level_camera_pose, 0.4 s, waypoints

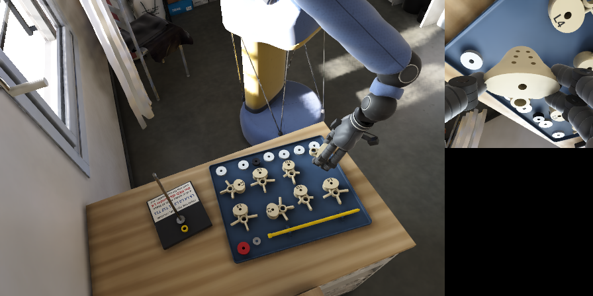R 236 827 552, -32 94 15, -43 0 -90, 63, tips 0 -43 176, 15 42 178, -15 41 178. Base. Camera 935, -9 81 58, 99 11 0
R559707388468594515457500410063t500500500i500500500m500500500 B500500500

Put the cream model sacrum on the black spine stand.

R546694383478593528422500438048t500513498i500487498m500489498
